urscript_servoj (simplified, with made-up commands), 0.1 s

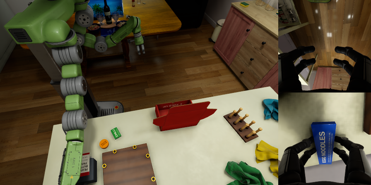R joints 84 44 11 37 148 94 80, 134 -831 20, -5 -22 -97, 98 -19 0, 49, tips 19 -33 146, 18 32 146, -18 32 147, -18 -33 147. L joints 9 -34 82 76 70 -148 -33, 457 219 156, 21 -12 -97, -2 99 -13, 46, tips 18 31 130, 18 -31 130, -18 -31 130, -18 31 130. Torso joints 700. Base. Camera 429 -806 929, -1 61 -79, 100 -2 -3
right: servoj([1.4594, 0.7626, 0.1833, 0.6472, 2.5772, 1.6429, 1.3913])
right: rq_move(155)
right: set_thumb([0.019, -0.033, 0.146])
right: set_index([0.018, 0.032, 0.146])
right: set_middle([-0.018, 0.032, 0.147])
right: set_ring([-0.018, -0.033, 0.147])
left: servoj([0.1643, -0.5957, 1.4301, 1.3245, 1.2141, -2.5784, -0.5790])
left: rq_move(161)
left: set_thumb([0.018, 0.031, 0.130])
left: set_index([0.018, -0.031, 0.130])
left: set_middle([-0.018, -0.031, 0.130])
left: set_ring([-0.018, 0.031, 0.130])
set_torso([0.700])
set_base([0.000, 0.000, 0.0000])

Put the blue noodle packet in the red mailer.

right: servoj([1.4591, 0.7618, 0.1834, 0.6478, 2.5771, 1.6424, 1.3916])
right: rq_move(191)
right: set_thumb([0.019, -0.023, 0.144])
right: set_index([0.018, 0.018, 0.143])
right: set_middle([-0.018, 0.017, 0.143])
right: set_ring([-0.018, -0.017, 0.144])
left: rq_move(162)
left: set_ring([-0.018, 0.032, 0.130])
set_base([0.000, 0.000, -0.0001])
